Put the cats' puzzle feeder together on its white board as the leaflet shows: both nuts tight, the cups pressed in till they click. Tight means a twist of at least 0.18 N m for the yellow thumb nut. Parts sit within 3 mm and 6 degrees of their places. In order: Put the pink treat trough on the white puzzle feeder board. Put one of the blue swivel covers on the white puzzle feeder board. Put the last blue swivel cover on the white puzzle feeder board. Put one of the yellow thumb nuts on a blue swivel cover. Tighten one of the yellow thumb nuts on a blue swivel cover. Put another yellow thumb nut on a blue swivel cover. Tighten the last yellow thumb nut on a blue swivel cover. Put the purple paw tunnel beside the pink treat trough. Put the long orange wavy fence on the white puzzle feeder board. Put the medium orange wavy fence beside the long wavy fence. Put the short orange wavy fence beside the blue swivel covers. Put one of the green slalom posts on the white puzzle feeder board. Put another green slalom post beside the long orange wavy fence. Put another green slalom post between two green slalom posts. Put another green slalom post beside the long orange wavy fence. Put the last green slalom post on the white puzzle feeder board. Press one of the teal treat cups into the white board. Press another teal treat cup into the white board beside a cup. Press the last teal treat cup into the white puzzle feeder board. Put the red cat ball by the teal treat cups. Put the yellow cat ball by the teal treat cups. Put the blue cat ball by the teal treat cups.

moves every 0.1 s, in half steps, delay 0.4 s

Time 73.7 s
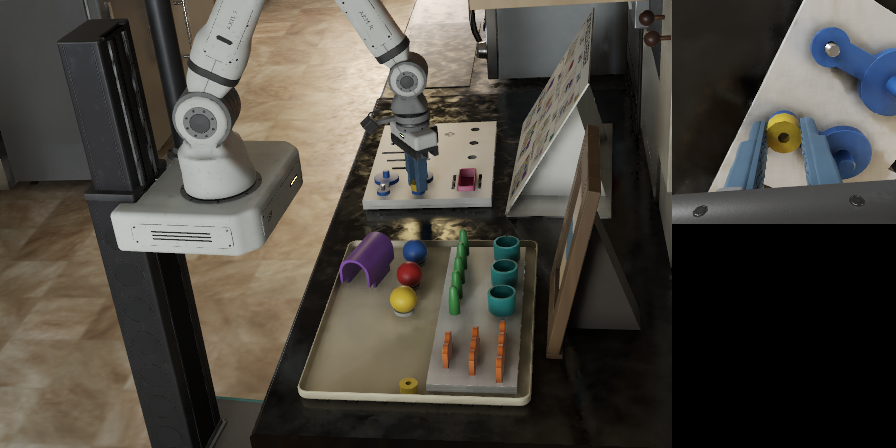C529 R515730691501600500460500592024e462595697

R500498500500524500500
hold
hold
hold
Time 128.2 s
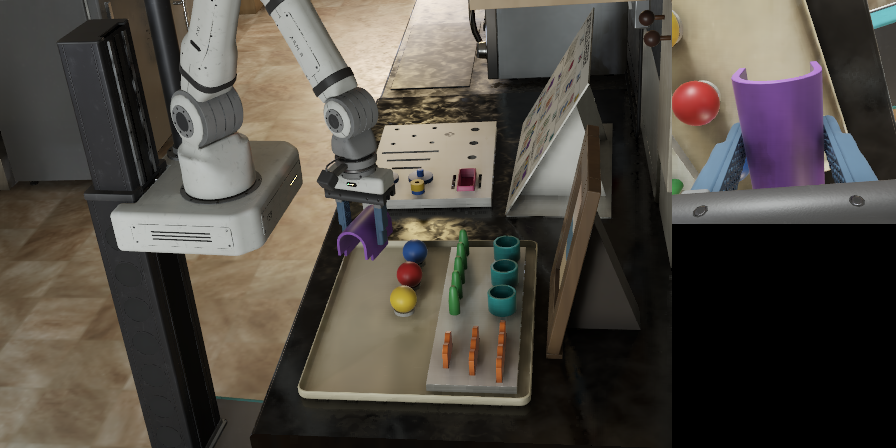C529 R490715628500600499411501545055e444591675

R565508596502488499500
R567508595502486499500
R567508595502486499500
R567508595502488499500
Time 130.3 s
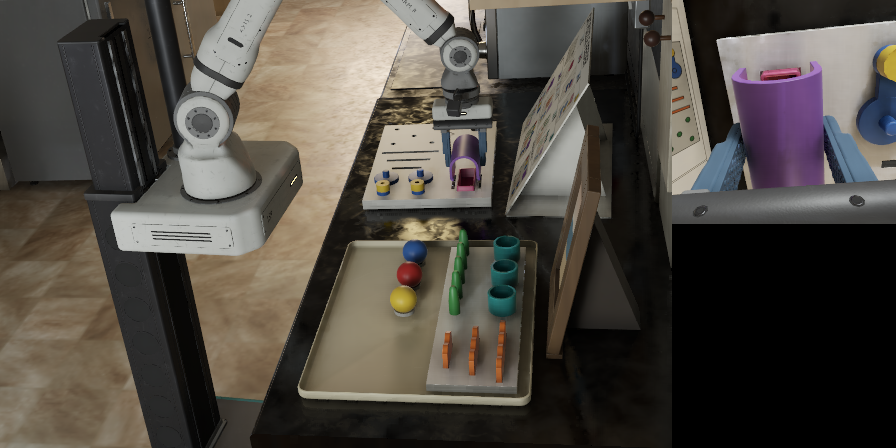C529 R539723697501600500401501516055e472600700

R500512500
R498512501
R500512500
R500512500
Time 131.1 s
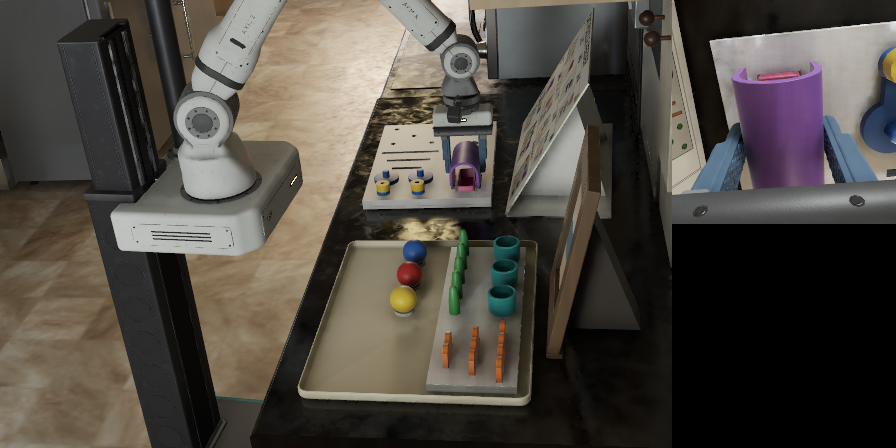C529 R539727697500600499401500516055e474602700

R500512500
R498508501
hold
R499502498
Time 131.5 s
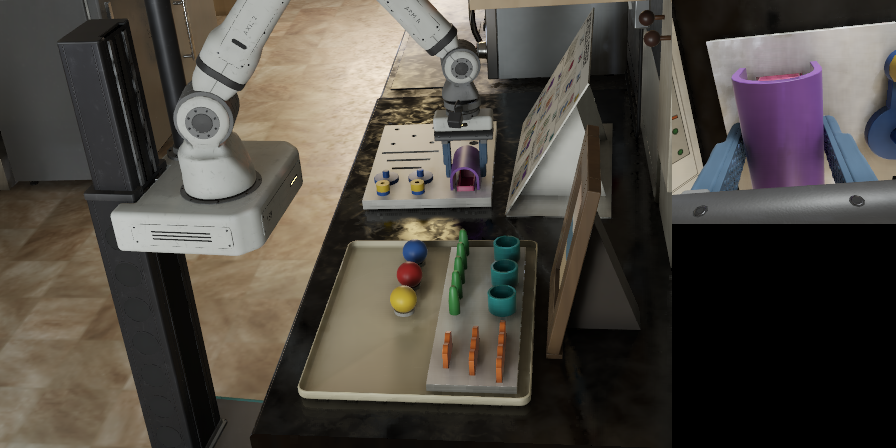C529 R539730697500600499401500516055e476603700

hold
hold
R500502500500500500514
R500502500500500500509
hold
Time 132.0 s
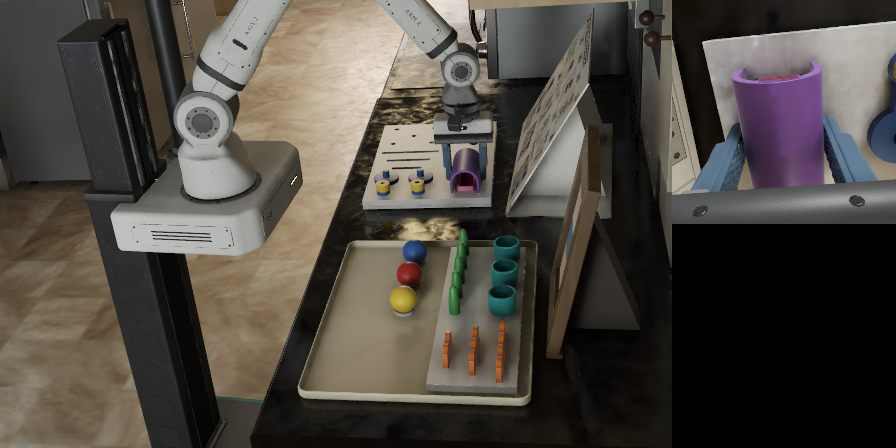C529 R539730697500600499401500516055e476603700

R500502500
hold
R499488498
R499470496500502500500
R499440496
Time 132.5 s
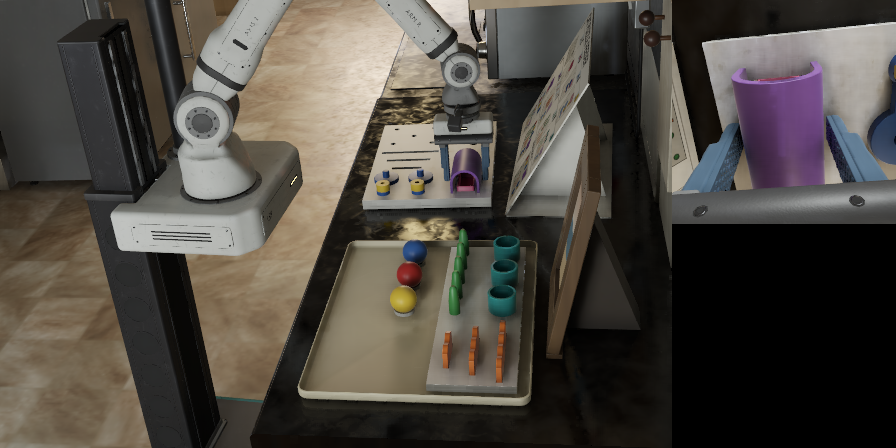C529 R539731697500600499401500516067e476603700

R500416493
R499408476
R498416451498500501500
R498444418
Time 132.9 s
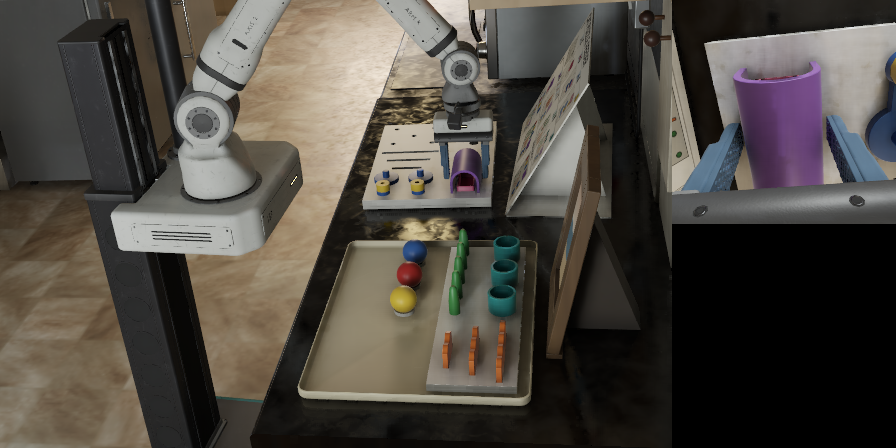C529 R539729697500600499401500516064e475602700

R499476396497500502500
R501500382496500501500
R500508380496500501500
R498508381496500501500
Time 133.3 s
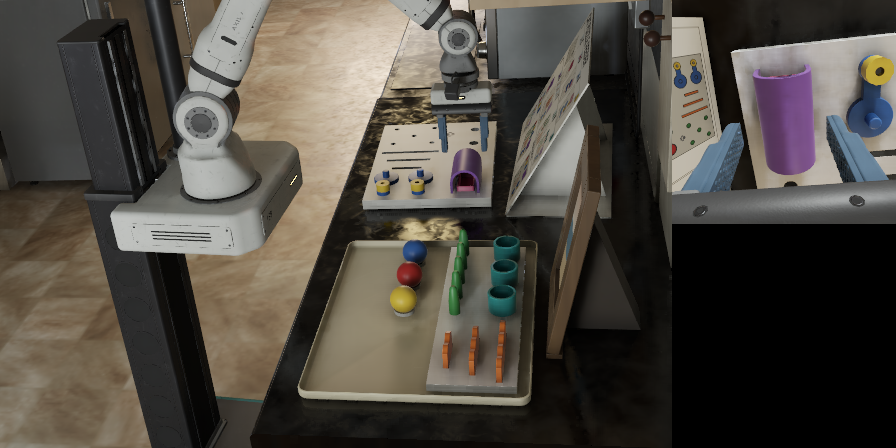C529 R538711692500600499401501517064e465596698

R498506381494500502500
R500508380493500500500
R500508380
R500508380494502499500
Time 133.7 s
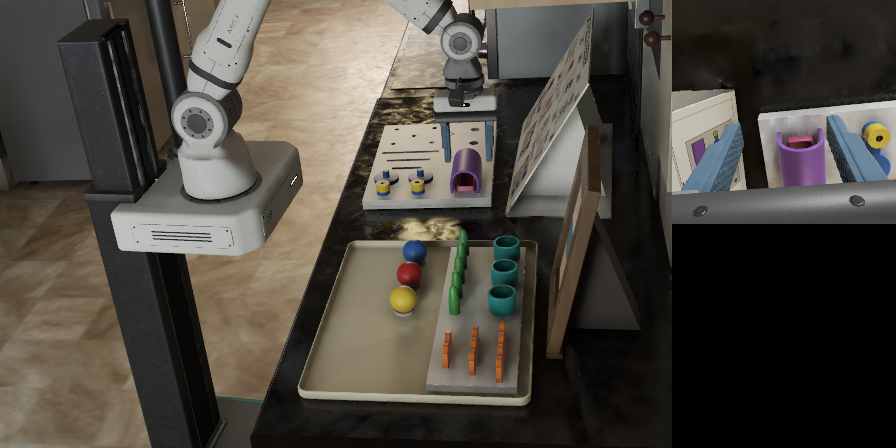C529 R538709666500600497401500517064e466597687

R500508380494502502500
R498508381494500502500
R498506381494500502500
R497506380493500500500
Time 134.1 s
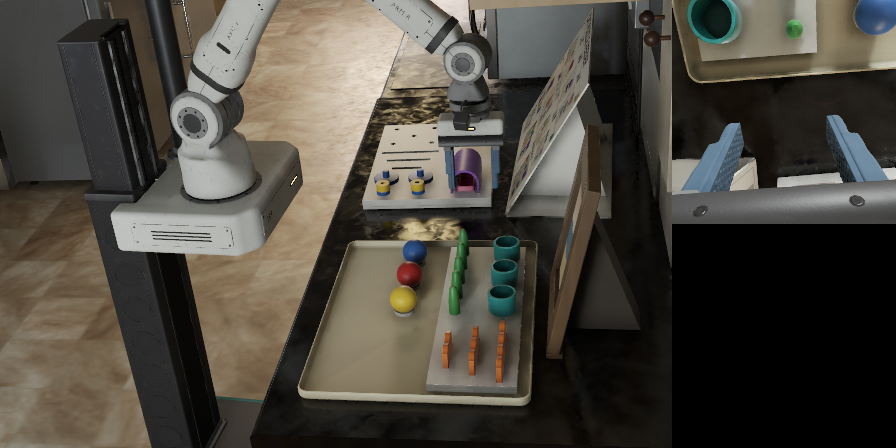C529 R538711642499600494401500517064e468602677

R500508380
R501508382494500499500
R500508380494500499500
R498508381493500500500
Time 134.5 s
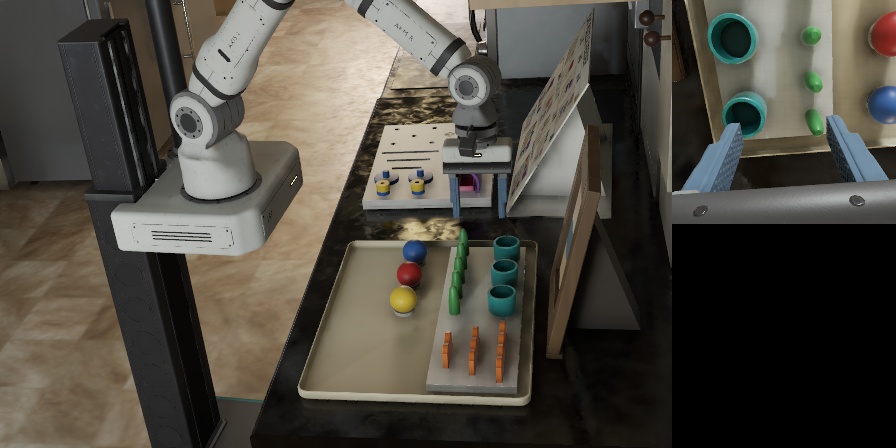C529 R538712618498599490402499518064e472608665

R498508381
R500510380496502501500
R498512381496502501500
R498520388496500501500
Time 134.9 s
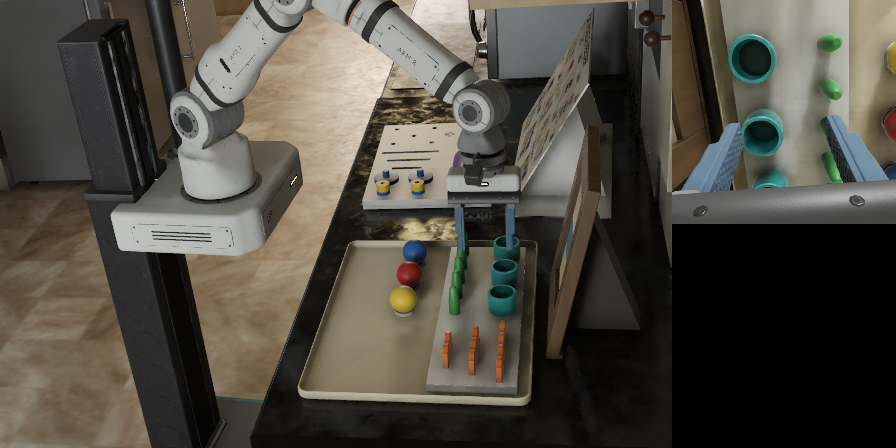C529 R538714593498599487402500518064e474618653

R500526400496500501500
R501532432
R500532467
R500520493
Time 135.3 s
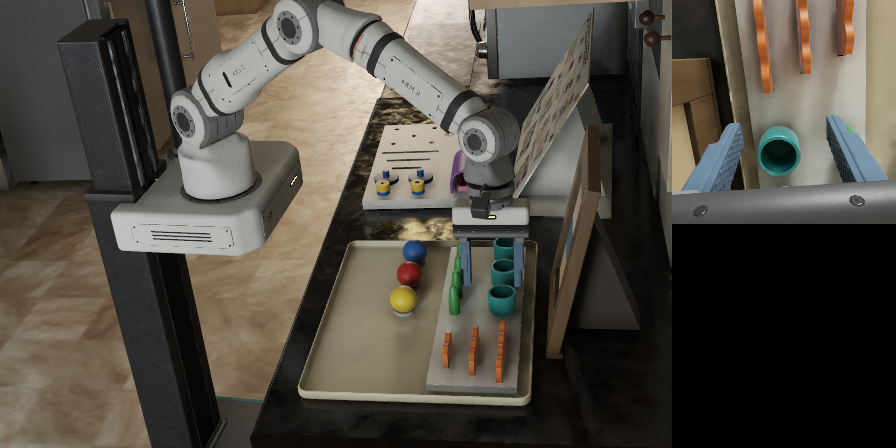C529 R537716569497599484402500519064e477633640

hold
R500502500
hold
hold
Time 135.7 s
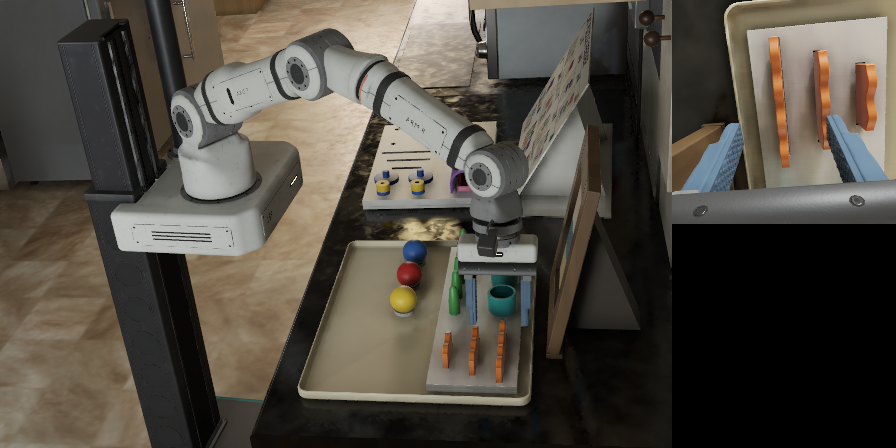C529 R537721557496599483402499519064e478642634

R500498500500500500460
hold
hold
hold
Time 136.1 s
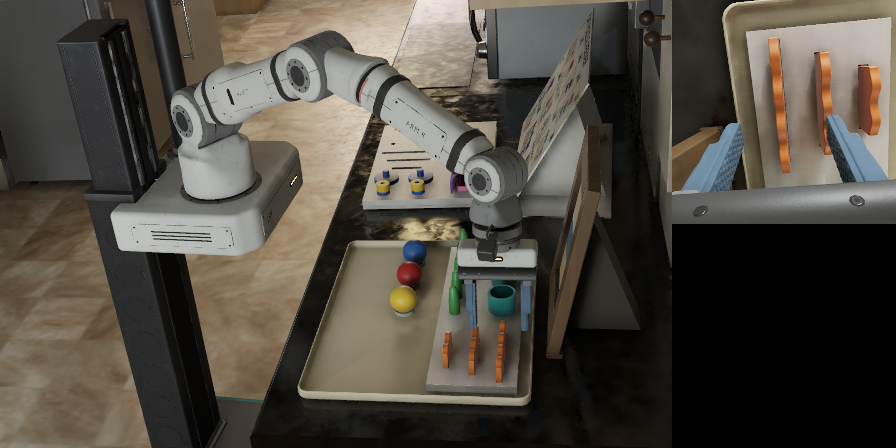C529 R537722557496598483402500519064e478643634

hold
hold
hold
hold
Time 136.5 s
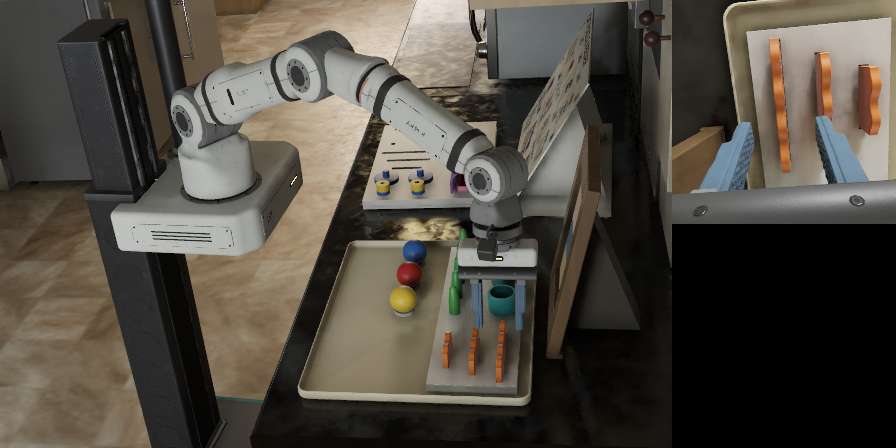C529 R537722557496598483402500519038e478643634

R501500502
R503502508
R506506511499498498500
R504512509
R502518506
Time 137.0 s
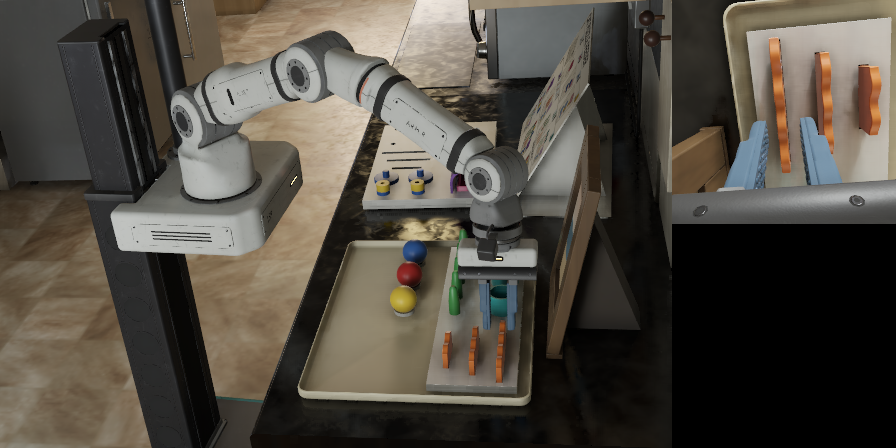C529 R537722557496598483402500519024e478643634

R500528503
R501534502
R500532500
R500524500
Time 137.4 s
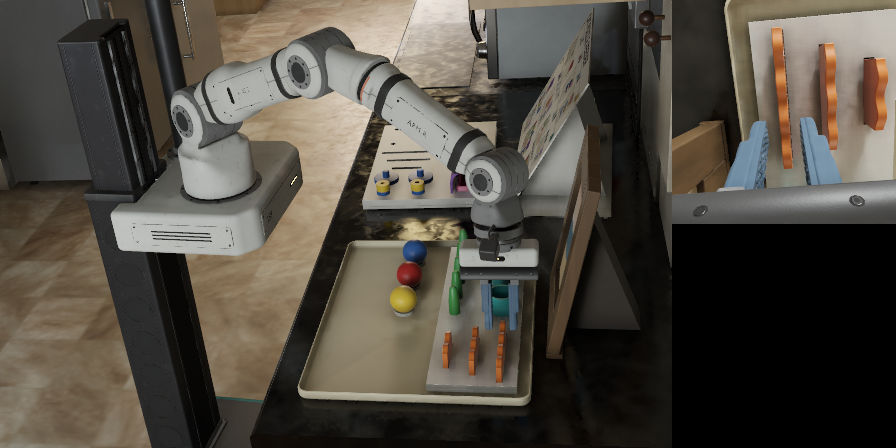C529 R538725559497598482402500518024e479642635

hold
hold
hold
R500500500500500500476
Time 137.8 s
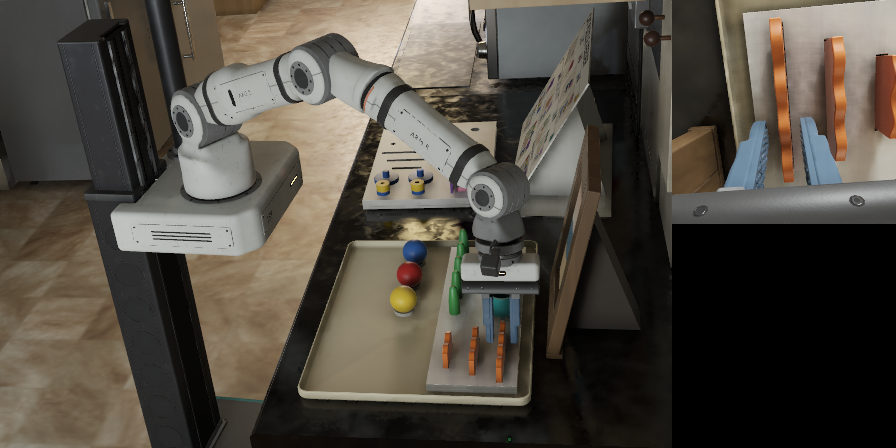C529 R538730559497598482402500518024e479644634

hold
hold
hold
hold
hold
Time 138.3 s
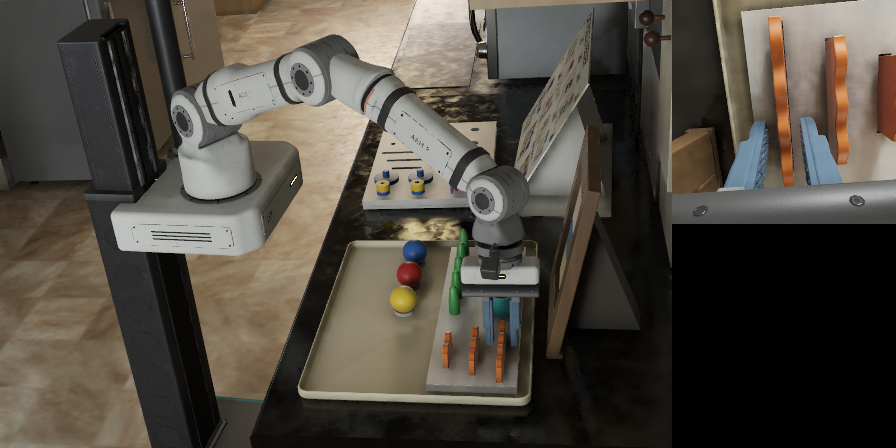C529 R538731559497598482402500518024e480645634

R497498500
R493498498
R492494496
R496482498
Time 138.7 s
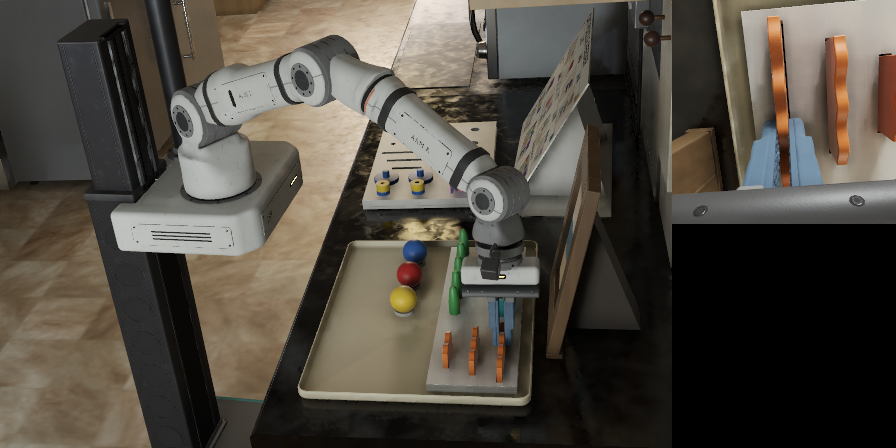C529 R538731559497598482402500518007e480645634

R497462502
R497436510
R495422526
R491420554500498500500
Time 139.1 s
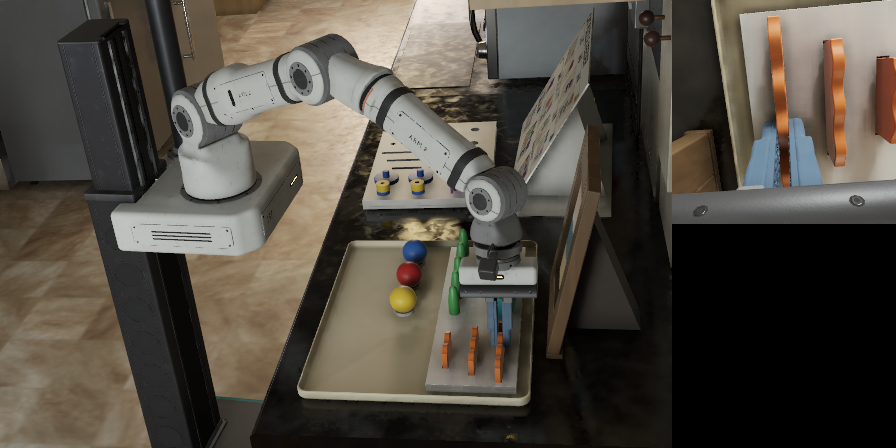C529 R537730559497598483402500518007e479644634

R487432582500492500500
R483454603500482500500
R482474612501474502500
R481490614501470502500
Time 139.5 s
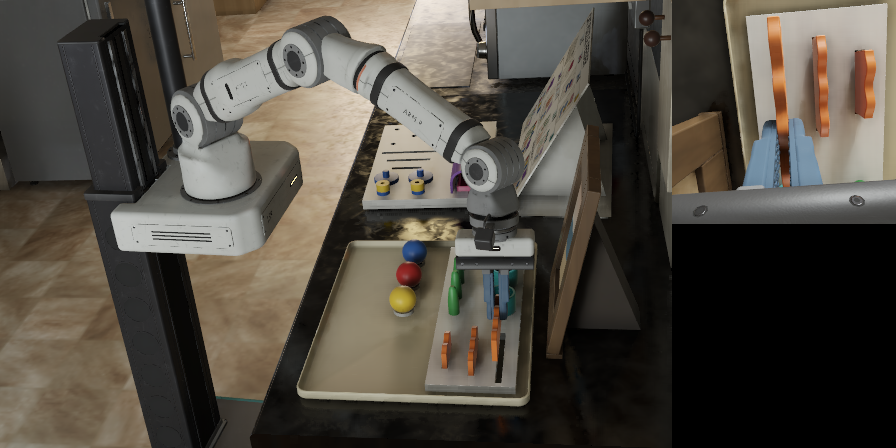C529 R537718562497598482402501518007e477637637

R481496614501468502500
R481500617501468502500
R481498614501468502500
R482498616503468500500
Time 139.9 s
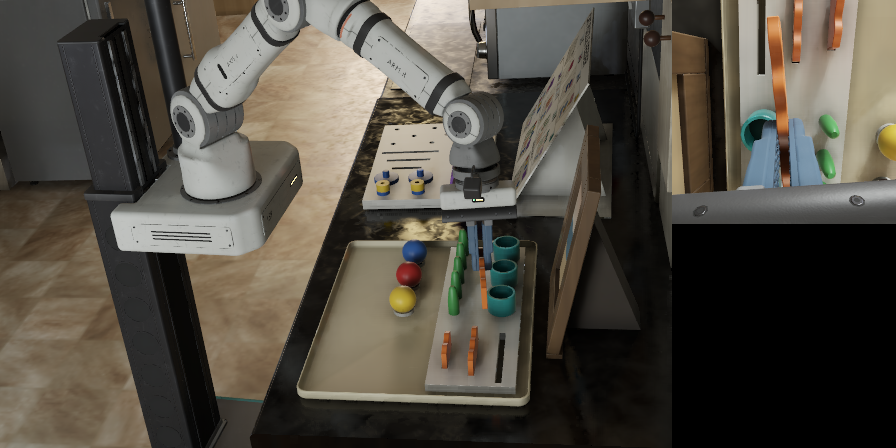C529 R533710586500598481400500501007e470614653

R482500616502466499500
R480500616500466500500
R480500616500468500500
R482498616501468502500
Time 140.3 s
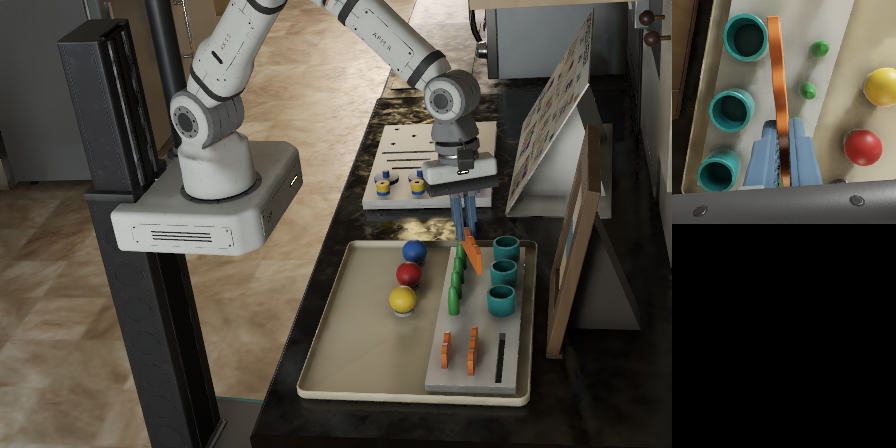C529 R529710609504598482402500479007e464603666

R482500616503468500500
R482500616503468500500
R481500614500468500500
R482498616500468500500
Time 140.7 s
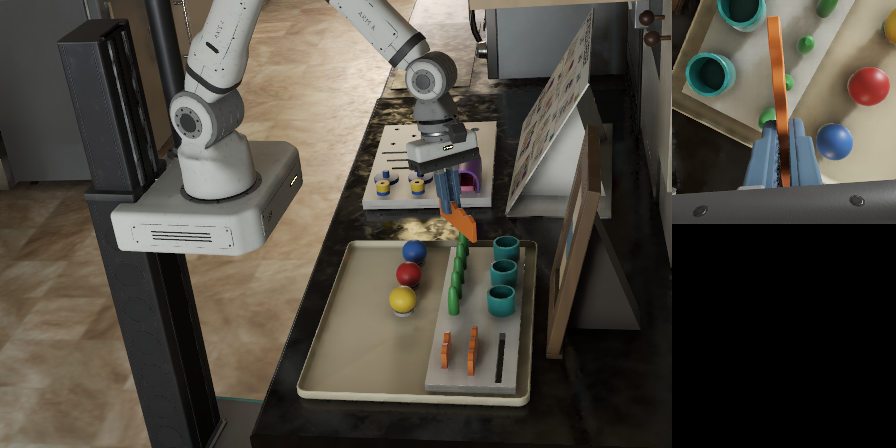C529 R526710633508598483410500457007e457595679

R481498617501468502500
R482498616503468500500
R482500616503466500500
R482500616503466500500
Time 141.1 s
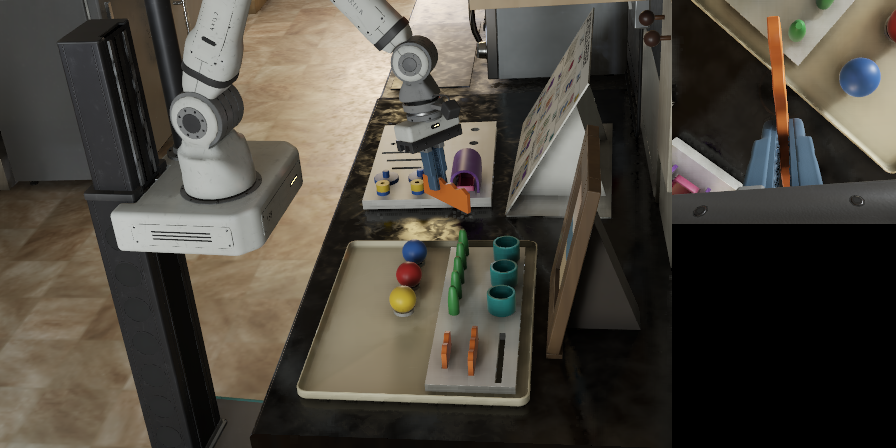C529 R522710656512598485422500437007e451590689

R482500616500468500500
R482500616500468500500
R481500617503468500500
R481500617503468500500
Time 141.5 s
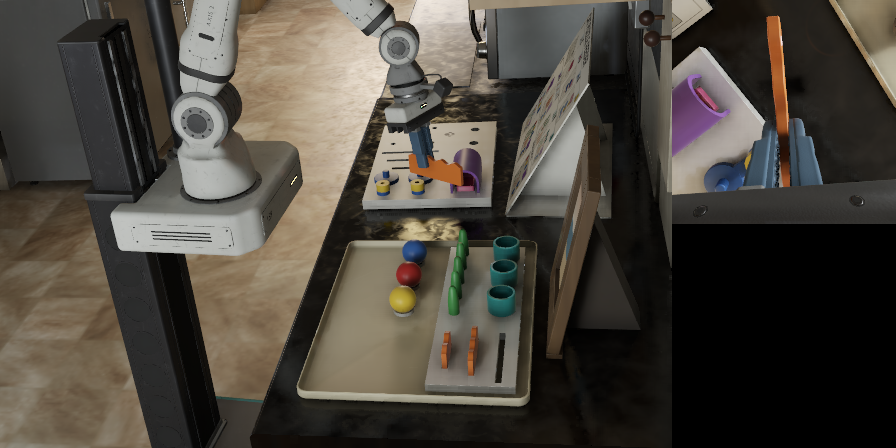C529 R519710677514598488436500423007e446588695

R484498618503468500500
R484500618501466502500
R484502618501468502500
R484510615500472500500
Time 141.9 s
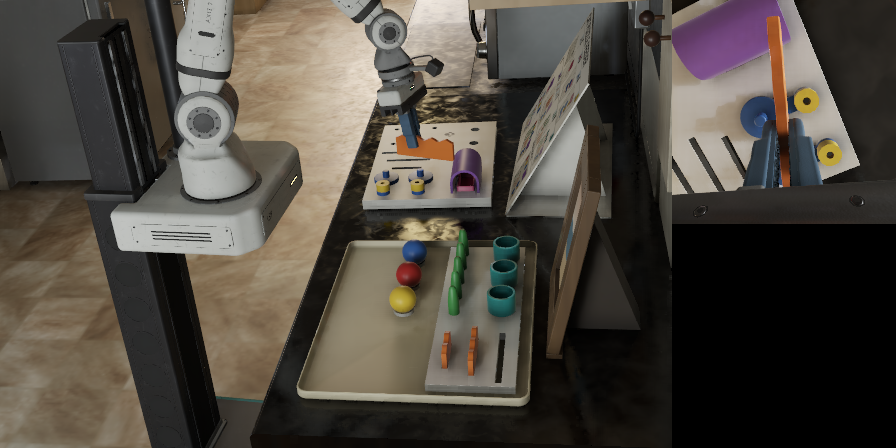C529 R515710700516598491455500411007e441586702

R486526604502480499500
R488552577503488500500
R493566548
R498558521
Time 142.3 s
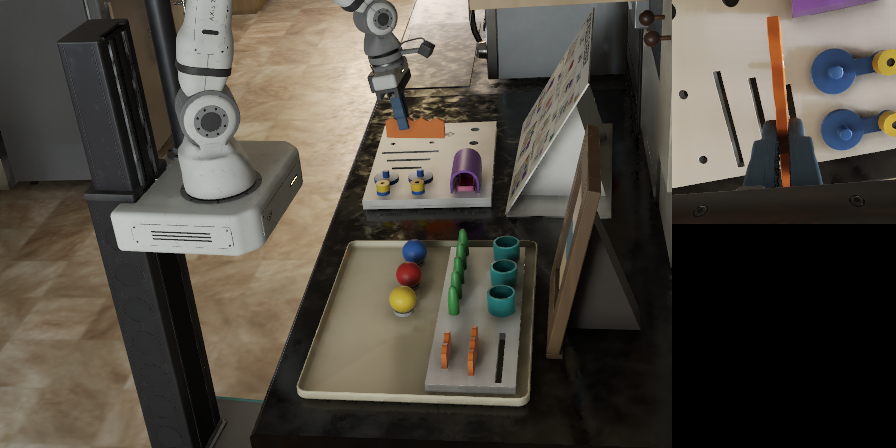C529 R510711727518598495479499402007e439586709

R500538507
R500516500
hold
hold
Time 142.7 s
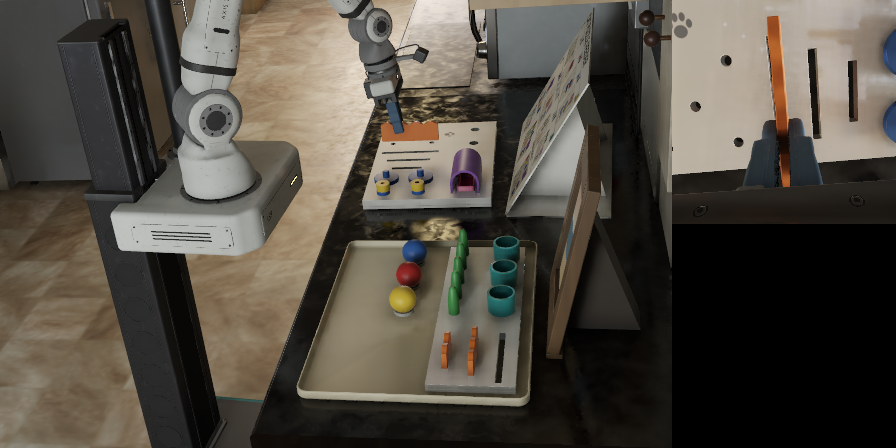C529 R509721738517598497484500401007e446589715

R500500500500498500500
R504500502
R508502504497498500500
R508504504
R504508502
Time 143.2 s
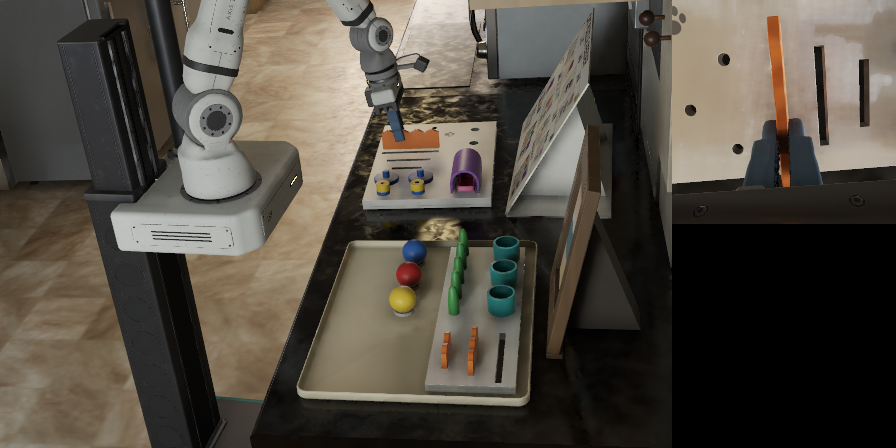C529 R509724738518598497484500401007e450590717

R500510500
R499512498
R500512500
R500512500
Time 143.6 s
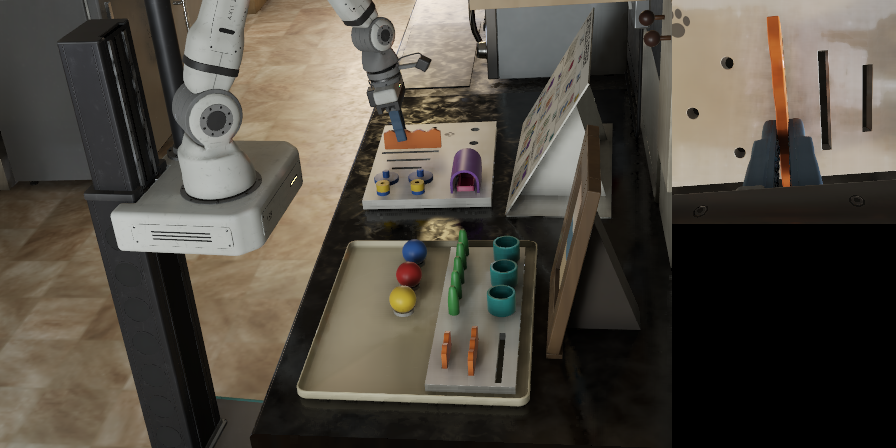C529 R510725739518598496485499401007e451591718

R498512501
R497516500
R500518500
R500518500
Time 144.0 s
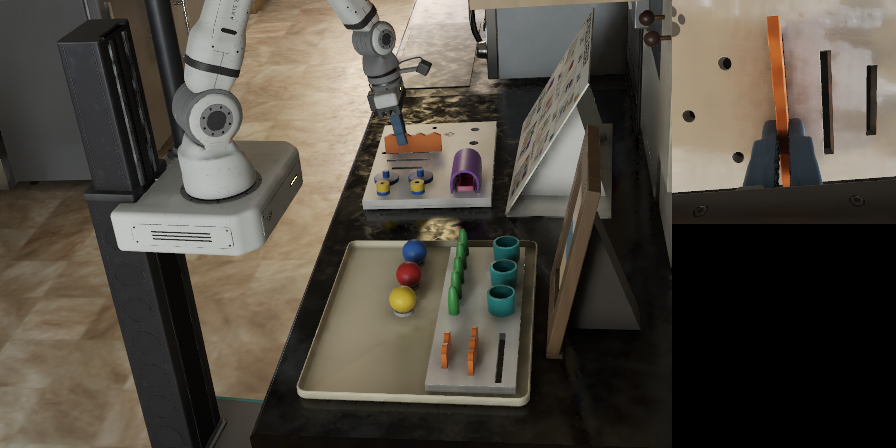C529 R510727739518598496485499401007e453592719

hold
R500500500500500500500
R500500500501500502500
hold
